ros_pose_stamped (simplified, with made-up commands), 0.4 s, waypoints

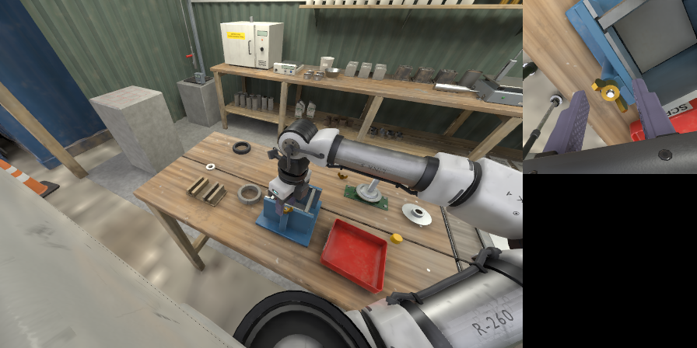R 541 116 145, -1 1 -100, 95 -32 -1, 44. Base. Camera 243 38 562, 64 34 -69, 47 -88 0
pose: {position: {x: 0.5406, y: 0.1159, z: 0.1454}, orientation: {x: -0.812, y: -0.584, z: 0.001, w: 0.008}}
gripper: {position: 0.0437}
base: {forward: 0.0000, left: 0.0000, turn_left: 0.000}

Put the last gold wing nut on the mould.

pose: {position: {x: 0.5984, y: 0.0958, z: 0.1766}, orientation: {x: -0.803, y: -0.596, z: 0.000, w: 0.006}}
